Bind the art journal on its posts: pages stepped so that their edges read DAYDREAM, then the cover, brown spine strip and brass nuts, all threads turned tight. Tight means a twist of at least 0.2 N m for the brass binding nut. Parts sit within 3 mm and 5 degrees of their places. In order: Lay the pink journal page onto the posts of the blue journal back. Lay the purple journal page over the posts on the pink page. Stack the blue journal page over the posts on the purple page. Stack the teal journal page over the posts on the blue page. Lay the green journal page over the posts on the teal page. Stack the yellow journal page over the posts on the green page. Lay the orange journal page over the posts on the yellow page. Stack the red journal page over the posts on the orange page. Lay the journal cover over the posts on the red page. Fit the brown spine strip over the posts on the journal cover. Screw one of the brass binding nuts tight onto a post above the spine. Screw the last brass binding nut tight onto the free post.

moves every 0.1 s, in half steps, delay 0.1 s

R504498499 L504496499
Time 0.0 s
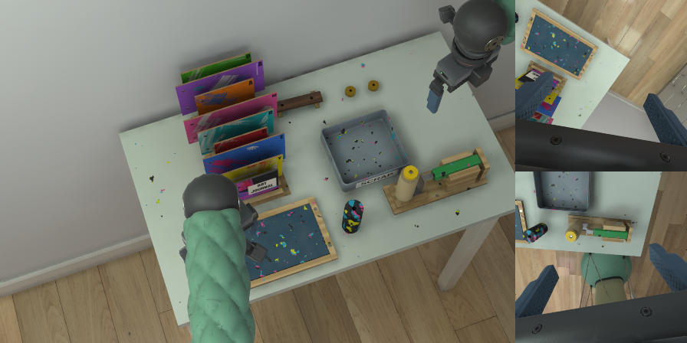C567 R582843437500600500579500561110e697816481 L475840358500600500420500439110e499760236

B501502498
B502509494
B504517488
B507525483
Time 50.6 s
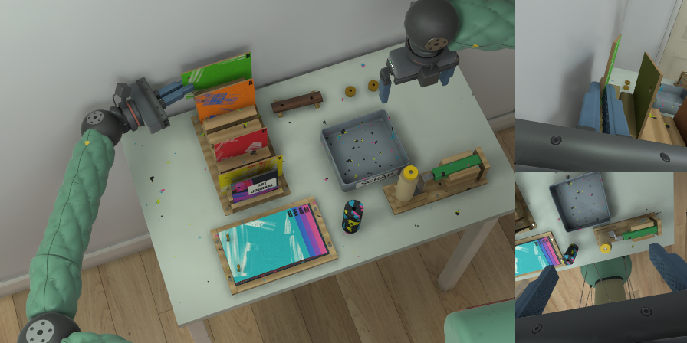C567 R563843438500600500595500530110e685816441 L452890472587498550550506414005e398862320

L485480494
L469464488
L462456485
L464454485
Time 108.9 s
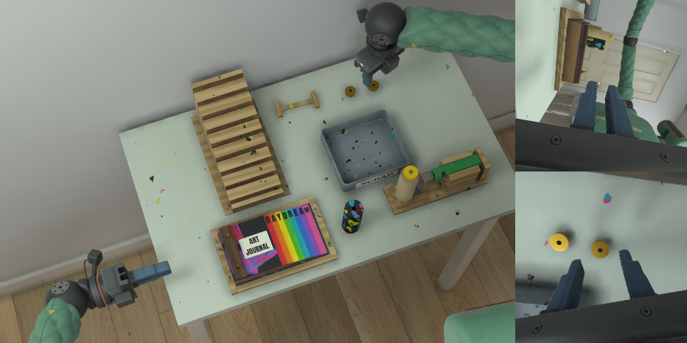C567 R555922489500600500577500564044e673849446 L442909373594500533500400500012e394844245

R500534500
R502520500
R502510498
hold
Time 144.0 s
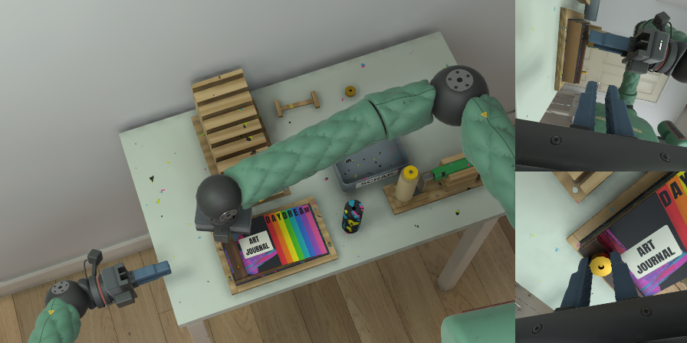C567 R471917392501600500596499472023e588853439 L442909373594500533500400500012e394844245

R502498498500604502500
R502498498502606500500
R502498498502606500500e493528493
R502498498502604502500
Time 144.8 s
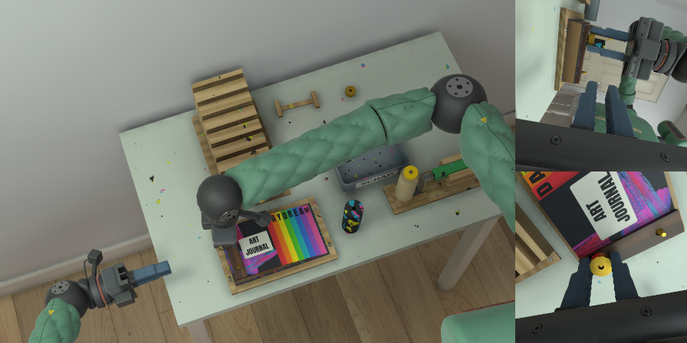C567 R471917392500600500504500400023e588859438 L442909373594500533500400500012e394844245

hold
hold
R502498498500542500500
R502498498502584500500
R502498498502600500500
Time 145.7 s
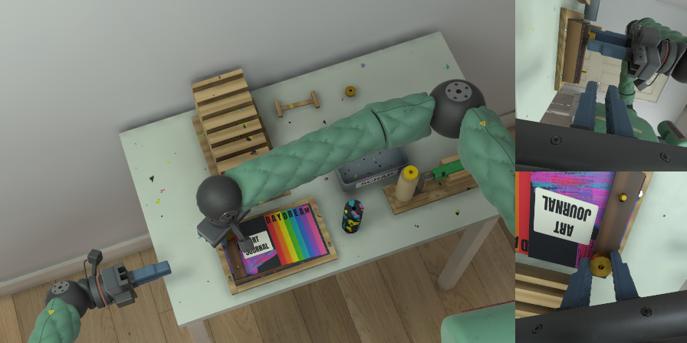C567 R471917392501600500421501439025e589865437 L442909373594500533500400500012e394844245

R502498498502596500500
R502498498500562500500
hold
hold
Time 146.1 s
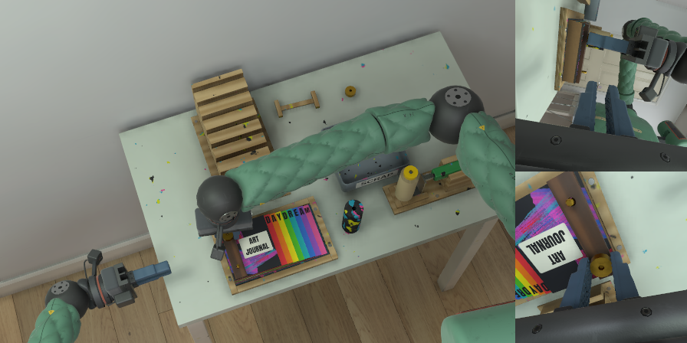C567 R471917392500600501401500489023e589868437 L442909373594500533500400500012e394844245

hold
R502498500500530500500
R502498500500554500500
R502498498500542500500
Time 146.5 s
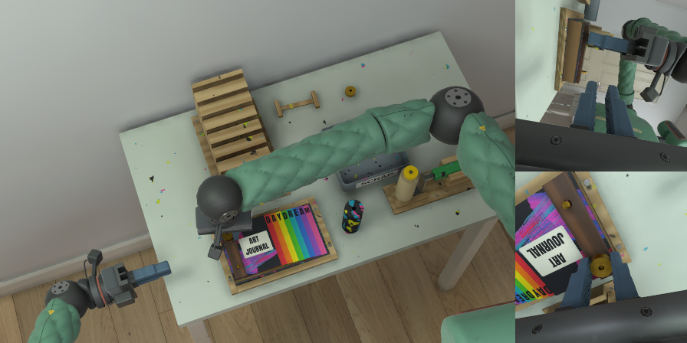C567 R471917392500600500400500503024e589869436 L442909373594500533500400500012e394844245

hold
hold
hold
R502498498500502500516
hold
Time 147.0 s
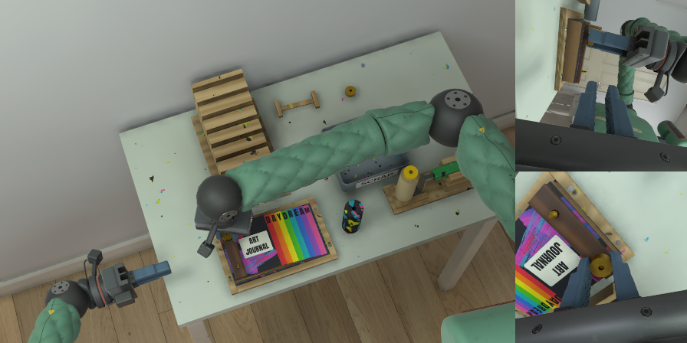C567 R471917392500600500401500515024e589870436 L442909373594500533500400500012e394844245

hold
hold
hold
hold
R506482503500500500504
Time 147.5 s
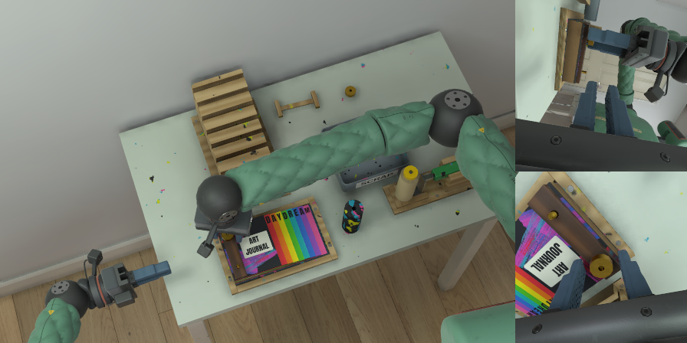C567 R471918392501600500401501516040e589870436 L442909373594500533500400500012e394844245

R511456510e500490502
R526452530500486500500
R547468557500460500500
R558486577500442500500
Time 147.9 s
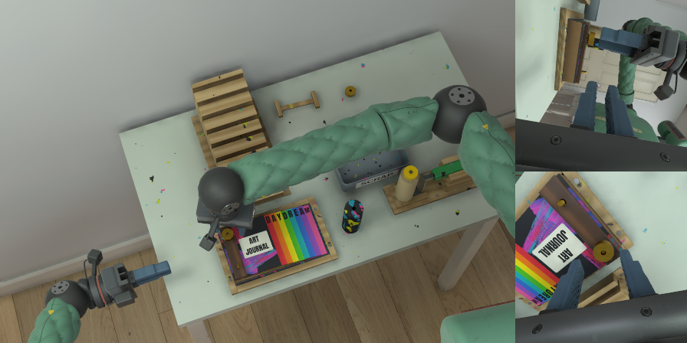C567 R474910397501600500400501507044e595866440 L442909373594500533500400500012e394844245

R563490583500434500500
R562490579500436500500
R564490581500434500500
R562492579500434500500
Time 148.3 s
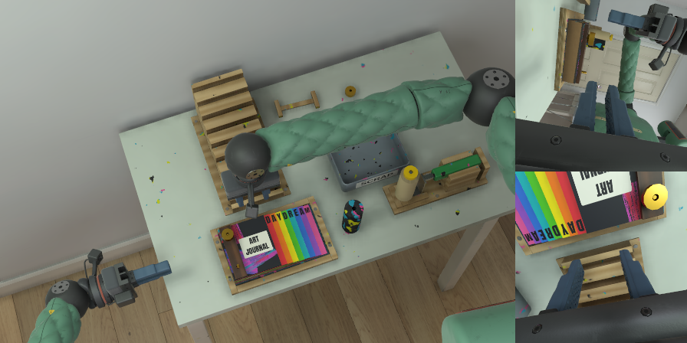C567 R488909415500600500408500460044e612861446 L442909373594500533500400500012e394844245

R562492581500434500500
R562494579500436500500
R562496579500436500500
R562496581500436500500
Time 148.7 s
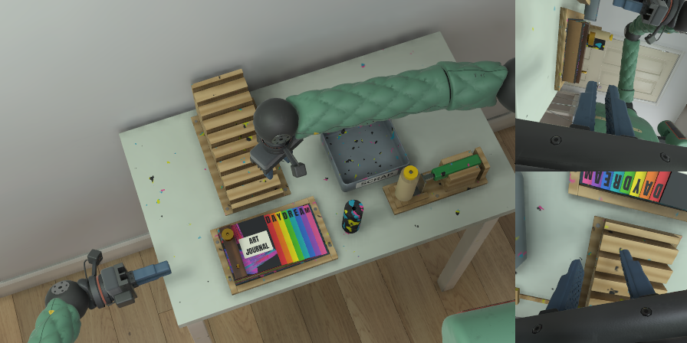C567 R501908432500600500438500421044e629857449 L442909373594500533500400500012e394844245

R562496581500436500500
R564496581500434500500
R562496579500434500500
R562496579500434498500
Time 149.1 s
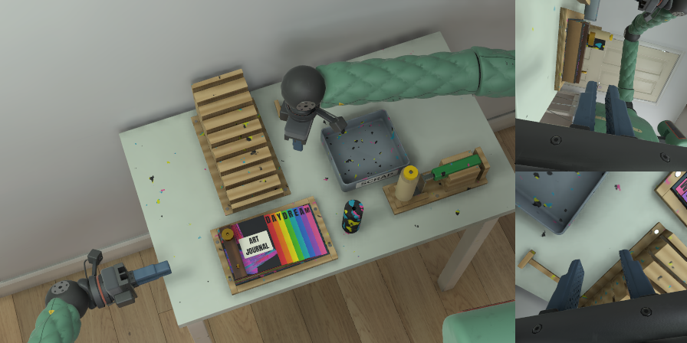C567 R514908450500600500483500401044e643854449 L442909373594500533500400500012e394844245

R562498579502436498500
R560502577500436500500
R560506577500434500500
R555512572500434500500
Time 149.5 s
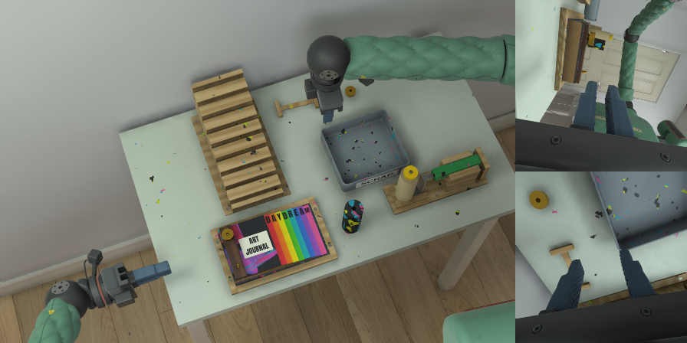C567 R527909468501600500532500405044e654852449 L442909373594500533500400500012e394844245

R550520563500436500500
R548528561500436500500
R545532557500434500500
R533526539502450500500
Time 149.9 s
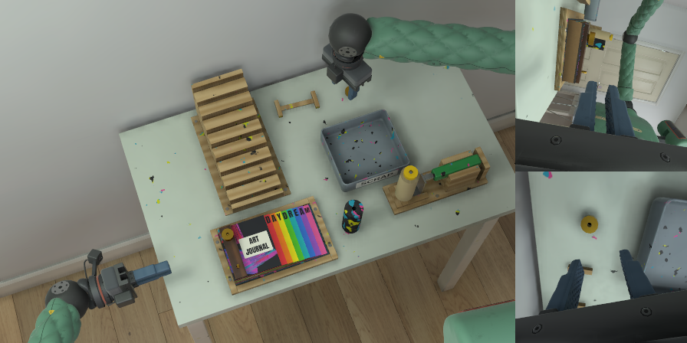C567 R538914482501600500572500431044e661853448 L442909373594500533500400500012e394844245

R518512519502474500500
hold
R500496498
hold
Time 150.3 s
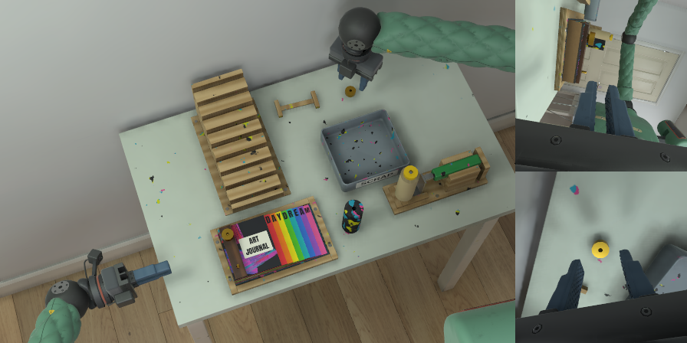C567 R541917486500600501584500445044e662854448 L442909373594500533500400500012e394844245

R502514498500502500496
R500544498498500502500
R498556498498500502500
R500548498
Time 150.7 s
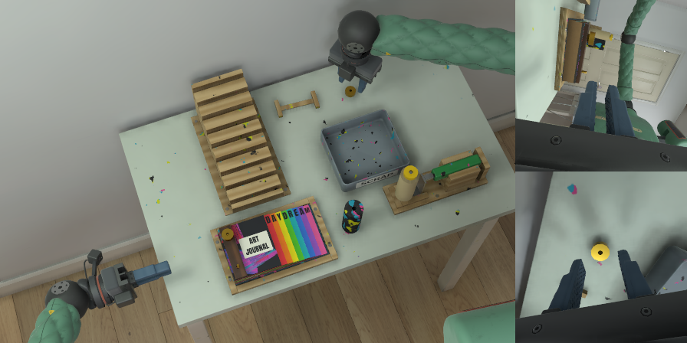C567 R541923486500600500583500445040e661858447 L442909373594500533500400500012e394844245

R502528498
R502512498
R502502498
hold
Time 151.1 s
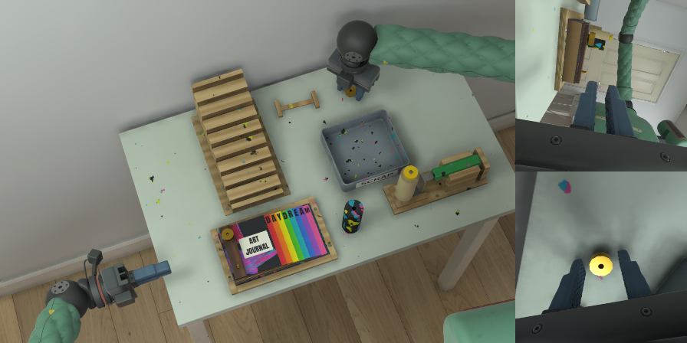C567 R540929486500600500583500445040e661860447 L442909373594500533500400500012e394844245

R504498499500500500460
hold
hold
hold
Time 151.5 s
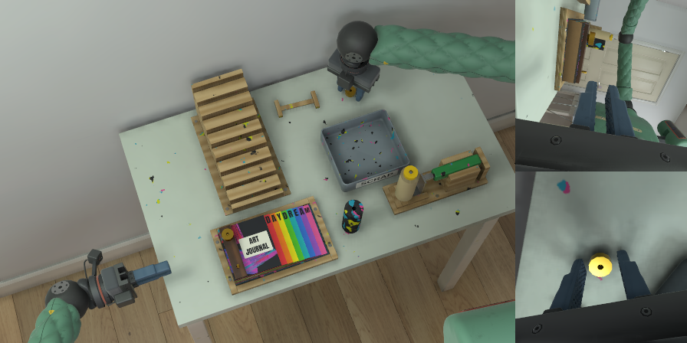C567 R541930486500600500583500445025e661860447 L442909373594500533500400500012e394844245

hold
hold
R502486498
R502464500
R502440500
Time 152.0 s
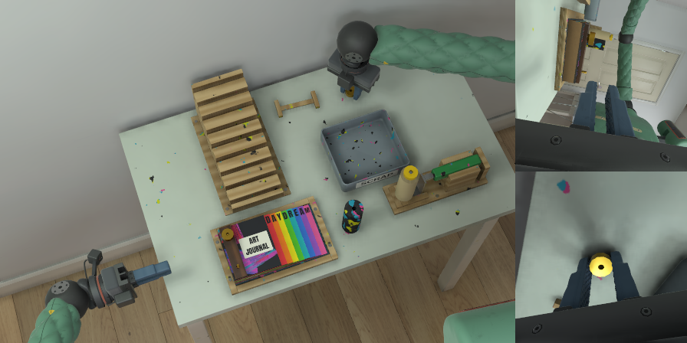C567 R541928486500600500583500445024e661859447 L442909373594500533500400500012e394844245

R500422498
R502434498
R502466498
hold
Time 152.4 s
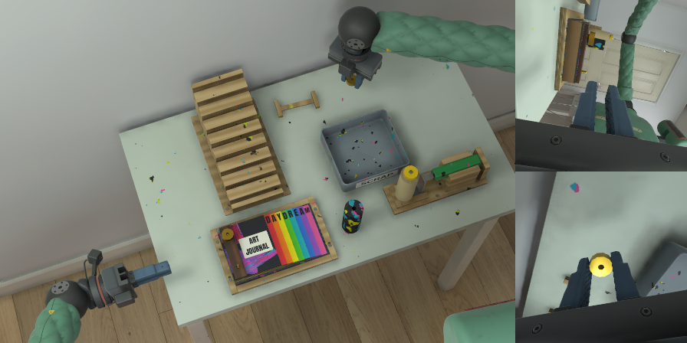C567 R541914486500600500583500444024e662853448 L442909373594500533500400500012e394844245

hold
hold
R479484461500476500500
R458470422500452500500
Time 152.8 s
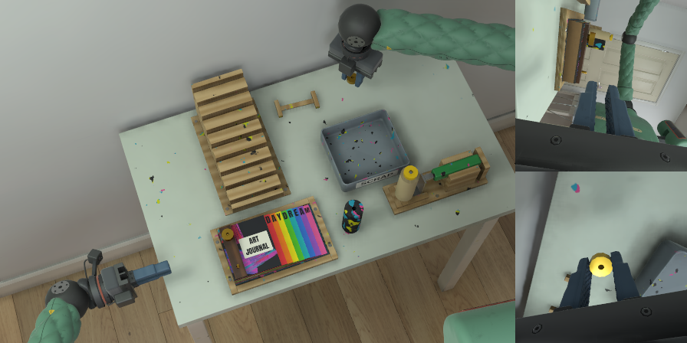C567 R540914485500600499584500446024e661853448 L442909373594500533500400500012e394844245

R448466406502446500500
R450468408500446500500
R450470408498446500500e451488505
R450472406498444500500e447488505
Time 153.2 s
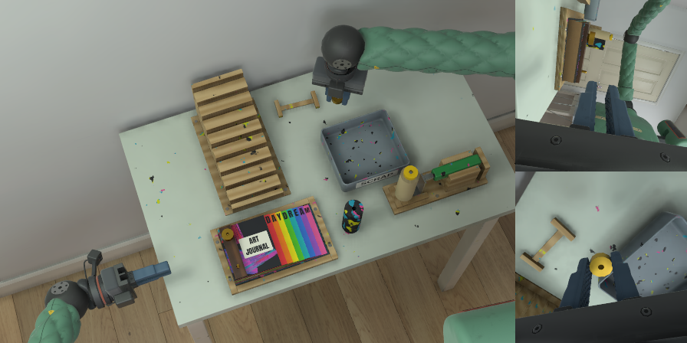C567 R528908465500600500599500485024e653849449 L442909373594500533500400500012e394844245

R450476406500444500500e441492504
R449482404500444500500e435494503
R449488404500446500500
R449492404500446502500
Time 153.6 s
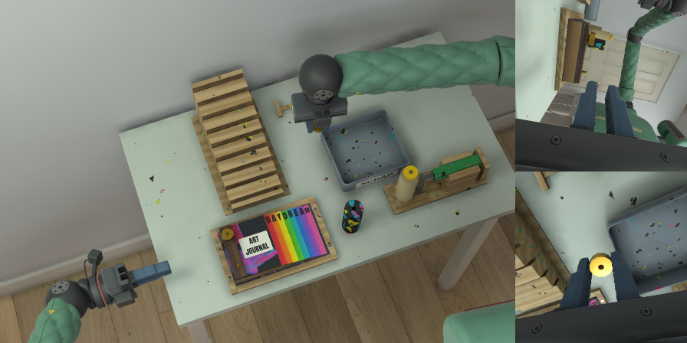C567 R517904445501600500596499527024e641847450 L442909373594500533500400500012e394844245

R450496406498446502500
R450498406498446500500
R447496402500444500500
R447496402500444500500
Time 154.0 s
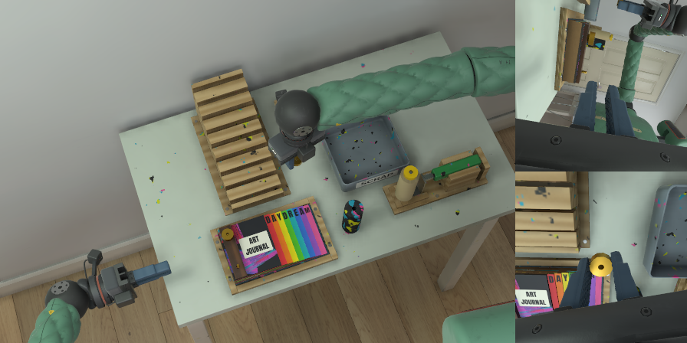C567 R505904424500600500577500564024e626847449 L442909373594500533500400500012e394844245

R448496406500446500500
R449498404500446502500
R451498404500446502500
R450500406500446500500
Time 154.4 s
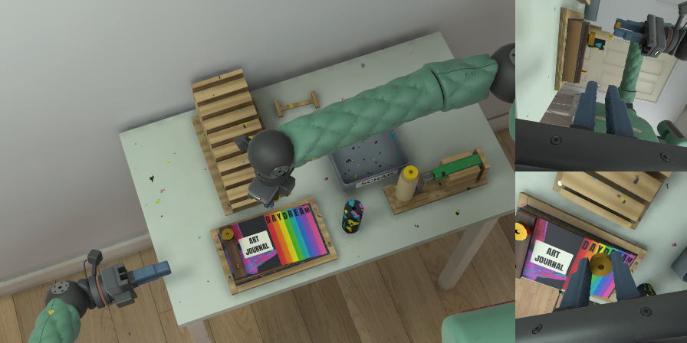C567 R493904403500600500544500590024e609847446 L442909373594500533500400500012e394844245

R452502411500446500500
R452506409498444500500
R455508413500446500500
R458510422500450502500
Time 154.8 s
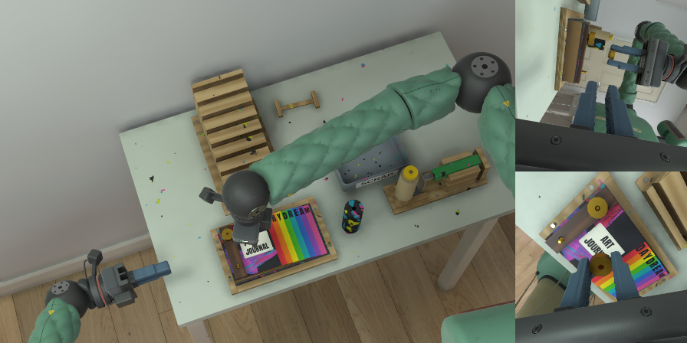C567 R481905384501600500503500600024e591847441 L442909373594500533500400500012e394844245

R474506452500468502500
R494500485
hold
hold
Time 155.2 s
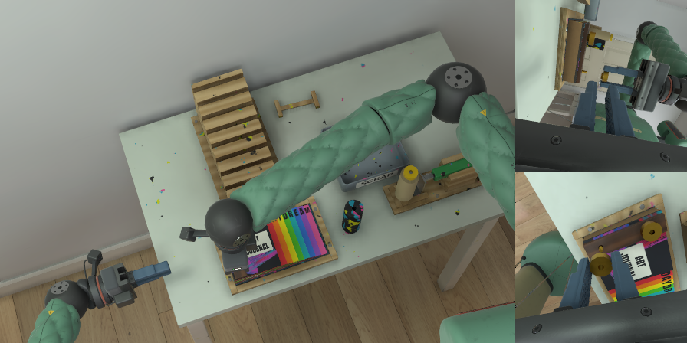C567 R476907375500600500484500599024e586848438 L442909373594500533500400500012e394844245

R502496498500500500500
R502498498
R502508498
R504526499500498500500
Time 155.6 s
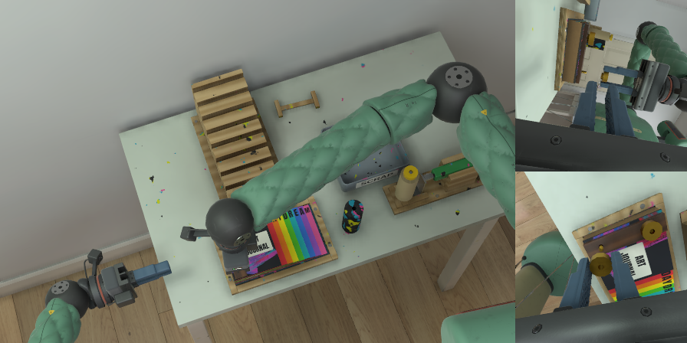C567 R476907375500600500484500599024e586848438 L442909373594500533500400500012e394844245

R504534499500496500500
R504526501500494500500
R504516499
R502512498
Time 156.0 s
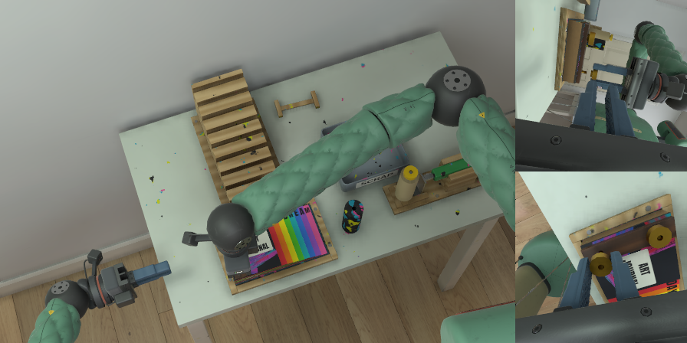C567 R477914375500600500481500598024e586852438 L442909373594500533500400500012e394844245

R502512498
R502512498
R502508498500524500500
R502502498500570500500
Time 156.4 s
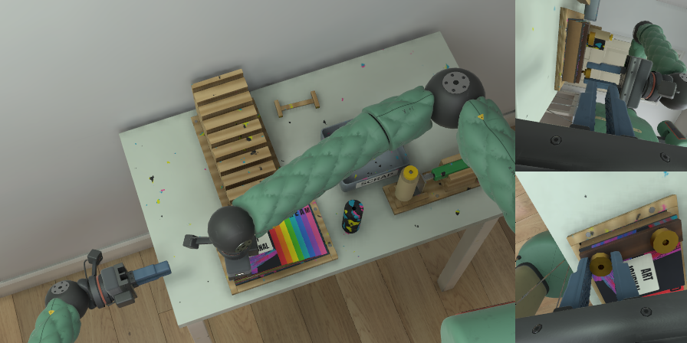C567 R477917375500600500483500599025e586853438 L442909373594500533500400500012e394844245

R502502498500600500500
R502502498500608500500e495530493
R502502498500612500500
R502502498500612500500
